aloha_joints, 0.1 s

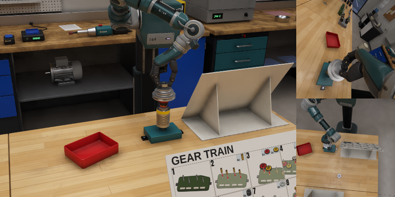R joints 122 10 -128 86 111 -99 156, 538 -78 1087, 1 0 -100, -13 -99 0, 23, tips 19 27 125, 24 66 125, 6 64 124, -10 40 60, -21 40 54. Torso joints 737. Base. Camera 1737 -421 1583, -89 21 -41, 22 97 1
[2.128, 0.176, -2.239, 1.492, 1.945, -1.730, 2.725, 0.24, 0.019, 0.027, 0.125, 0.024, 0.066, 0.125, 0.006, 0.064, 0.124, -0.010, 0.040, 0.060, -0.021, 0.040, 0.054, 0.737, 0.000, 0.000, 0.000]

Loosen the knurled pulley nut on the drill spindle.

[2.149, 0.194, -2.237, 1.561, 1.877, -1.689, 2.645, 0.08, 0.019, 0.064, 0.108, 0.021, 0.045, 0.119, 0.006, 0.050, 0.119, -0.010, 0.041, 0.057, -0.021, 0.041, 0.052, 0.737, 0.000, 0.000, 0.000]
